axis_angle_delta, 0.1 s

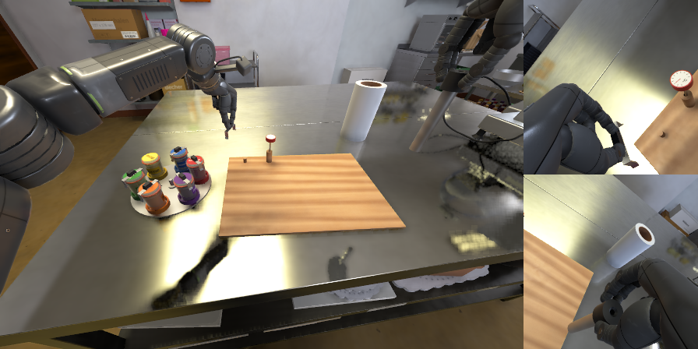R 494 -310 344, 0 0 -100, 100 0 0, 23, tips 16 28 124, 24 65 125, 6 67 126, -10 43 56, -22 42 51. L 704 96 170, -1 1 -100, -97 26 1, 5, tips 15 -32 124, 16 -60 125, 7 -45 63, -10 -42 56, -22 -42 51. Base. Head 0 30. Camera 174 -1 414, 76 0 -65, 0 -100 0

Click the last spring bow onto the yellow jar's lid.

right position: 0.0 -0.2 0.0; rotation: 0.94 -0.32 0.11 0.1; gripper: 0.8; thumb: 0.0 1.9 -0.6; index: -0.1 -0.6 -0.1; middle: -0.1 -1.3 -0.6; ring: 0.0 0.0 0.0; little: 0.1 0.0 0.0
left position: 0.0 -0.2 0.0; gripper: 0.0; thumb: 0.1 -1.5 -0.5; index: 0.2 1.3 -0.5; middle: 0.0 0.0 0.0; ring: 0.0 0.0 0.0; little: 0.1 0.1 0.1
base: 0.0 0.8 1.3
head: 0.1 -0.1
